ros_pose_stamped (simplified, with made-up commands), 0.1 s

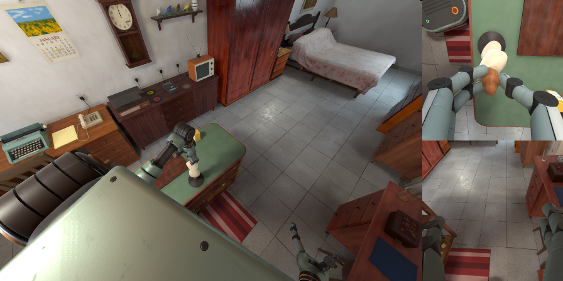R 329 -298 304, 85 -18 -50, -23 -97 -3, 126, tips 0 -75 146, 12 74 147, -12 74 147. L 408 321 282, 0 1 -100, 34 94 1, 12, tips 0 14 145, 12 -14 146, -12 -15 146. Base. Head 30 52. Camera 116 12 967, 53 32 -78, 50 -87 -1
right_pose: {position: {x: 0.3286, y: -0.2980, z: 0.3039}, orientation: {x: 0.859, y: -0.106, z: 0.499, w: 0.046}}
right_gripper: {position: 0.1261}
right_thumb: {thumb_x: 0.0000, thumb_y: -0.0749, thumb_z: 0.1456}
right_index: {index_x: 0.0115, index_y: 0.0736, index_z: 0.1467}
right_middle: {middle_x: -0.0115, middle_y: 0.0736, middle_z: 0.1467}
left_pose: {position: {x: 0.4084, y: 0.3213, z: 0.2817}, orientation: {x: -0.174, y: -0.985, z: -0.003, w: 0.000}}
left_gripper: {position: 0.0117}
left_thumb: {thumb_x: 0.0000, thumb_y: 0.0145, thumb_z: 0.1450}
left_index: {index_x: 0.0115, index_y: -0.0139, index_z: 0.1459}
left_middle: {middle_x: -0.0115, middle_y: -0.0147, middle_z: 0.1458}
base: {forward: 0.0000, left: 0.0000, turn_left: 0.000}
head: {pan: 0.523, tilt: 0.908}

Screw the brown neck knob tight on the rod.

right_pose: {position: {x: 0.3286, y: -0.2979, z: 0.3040}, orientation: {x: 0.859, y: -0.106, z: 0.499, w: 0.046}}
left_pose: {position: {x: 0.4096, y: 0.3210, z: 0.2814}, orientation: {x: -0.411, y: -0.912, z: -0.003, w: 0.000}}
left_gripper: {position: 0.0000}
left_thumb: {thumb_x: 0.0000, thumb_y: 0.0046, thumb_z: 0.1411}
left_index: {index_x: 0.0115, index_y: -0.0052, index_z: 0.1429}
left_middle: {middle_x: -0.0115, middle_y: -0.0074, middle_z: 0.1433}
base: {forward: -0.0001, left: 0.0000, turn_left: 0.000}
